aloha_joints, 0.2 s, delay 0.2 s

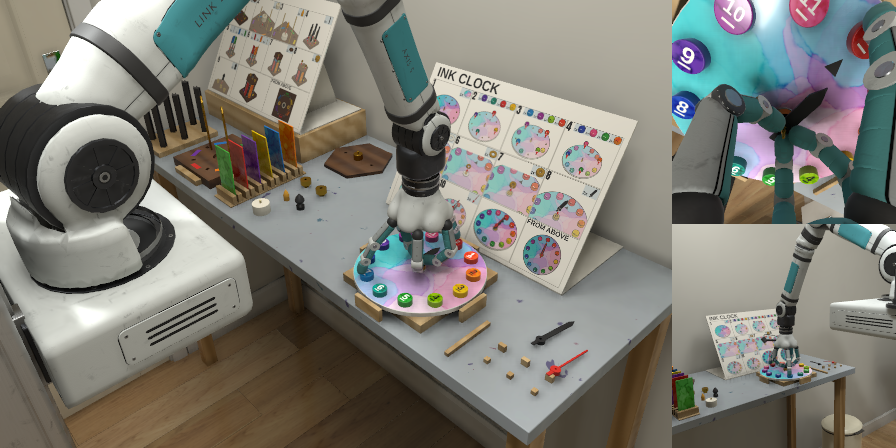R joints -6 52 104 3 24 106, 561 61 42, 1 2 -100, -22 -98 -2, 9, tips 0 -12 132, 95 -32 142, 7 10 132, -8 11 132, -96 -30 142. Torso joints 813. Base. Camera -62 -584 721, 48 68 -55, 79 -61 -7
[-0.109, 0.911, 1.808, 0.058, 0.416, 1.846, 0.06, 0.000, -0.012, 0.132, 0.095, -0.032, 0.142, 0.007, 0.010, 0.132, -0.008, 0.011, 0.132, -0.096, -0.030, 0.142, 0.813, 0.000, 0.000, 0.000]

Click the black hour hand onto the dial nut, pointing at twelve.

[-0.119, 0.903, 1.811, 0.005, 0.430, 1.913, 0.00, 0.000, -0.008, 0.130, 0.094, -0.031, 0.143, 0.006, 0.007, 0.131, -0.005, 0.007, 0.130, -0.093, -0.030, 0.143, 0.812, 0.000, 0.000, 0.000]
